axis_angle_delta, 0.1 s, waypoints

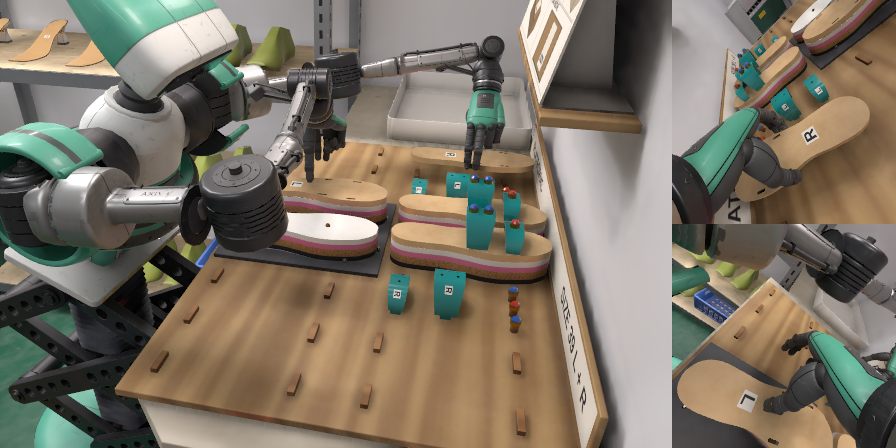R 331 241 95, -1 -1 -100, -12 99 0, 84, tips 16 -1 125, 24 97 125, 7 98 126, -10 40 66, -22 39 60. L 612 447 70, 0 0 -100, -12 99 0, 66, tips 15 -7 125, 24 -86 125, 7 -89 125, -10 -43 56, -22 -41 51. Base. Camera 704 -740 581, -28 82 -51, 95 32 0

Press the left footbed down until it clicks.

right position: -0.1 0.0 1.9; rotation: 0.70 -0.71 -0.02 0.6; gripper: 8.5; thumb: -0.1 -0.1 0.0; index: 0.0 0.0 0.0; middle: 0.0 0.0 0.0; ring: 0.0 0.0 0.0; little: 0.0 0.1 0.0
left position: 0.0 0.0 4.7; rotation: -0.33 0.90 0.28 0.4; gripper: 5.1; thumb: 0.2 -3.0 -0.4; index: -0.1 1.5 -0.1; middle: 0.0 1.6 -0.2; ring: 0.0 0.0 0.0; little: 0.0 0.0 0.0
base: 0.0 0.0 0.0
